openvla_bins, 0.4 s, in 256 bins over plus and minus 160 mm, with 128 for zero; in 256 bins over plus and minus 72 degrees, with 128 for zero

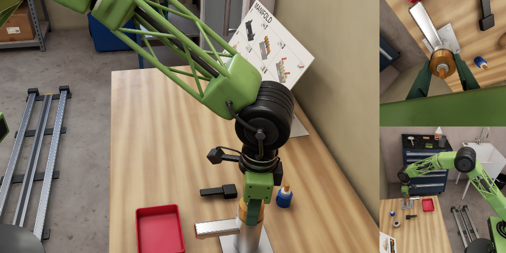R 123 170 770, 0 78 63, 9 -62 78, 49. Camera 1616, 0 -78 -63

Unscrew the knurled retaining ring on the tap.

128 128 128 128 79 89 97
